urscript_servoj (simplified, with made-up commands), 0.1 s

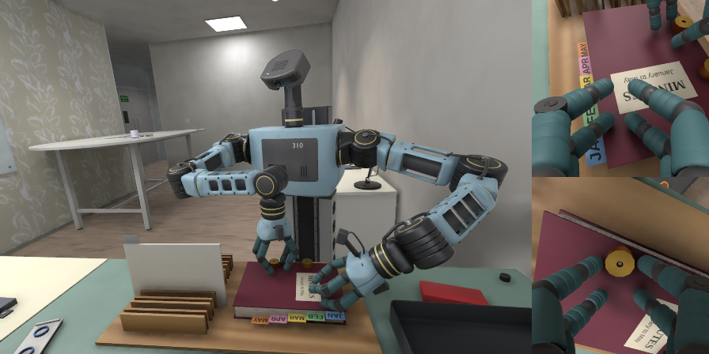R joints 78 9 -85 99 -102 95 138, 374 53 61, 0 0 -100, -66 75 0, 31, tips 19 -24 131, 19 24 131, -19 21 131, -19 -21 131. L joints 52 73 -65 105 -54 57 -164, 445 187 70, 5 -79 -62, -100 -7 0, 12, tips 18 14 131, 19 -14 131, -19 -13 130, -19 12 131. Torso joints 626. Base. Camera 896 298 438, -87 -43 -24, -43 90 -6
right: servoj([1.3584, 0.1588, -1.4757, 1.7354, -1.7736, 1.6597, 2.4092])
right: rq_move(184)
right: set_thumb([0.019, -0.024, 0.131])
right: set_index([0.019, 0.024, 0.131])
right: set_middle([-0.019, 0.021, 0.131])
right: set_ring([-0.019, -0.021, 0.131])
left: servoj([0.9042, 1.2704, -1.1335, 1.8369, -0.9358, 1.0035, -2.8583])
left: rq_move(228)
left: set_thumb([0.018, 0.014, 0.131])
left: set_index([0.019, -0.014, 0.131])
left: set_middle([-0.019, -0.013, 0.130])
left: set_ring([-0.019, 0.012, 0.131])
set_torso([0.626])
set_base([0.000, 0.000, 0.0000])

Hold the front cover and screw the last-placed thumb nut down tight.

right: servoj([1.3805, 0.1467, -1.4935, 1.7425, -1.7513, 1.6461, 2.0234])
right: set_thumb([0.019, -0.023, 0.131])
right: set_middle([-0.019, 0.024, 0.131])
right: set_ring([-0.019, -0.024, 0.131])
left: servoj([0.9000, 1.2674, -1.1367, 1.8346, -0.9377, 0.9997, -2.8626])
left: set_thumb([0.018, 0.015, 0.131])
left: set_middle([-0.019, -0.014, 0.131])
left: set_ring([-0.019, 0.016, 0.132])
set_base([0.000, 0.000, -0.0001])
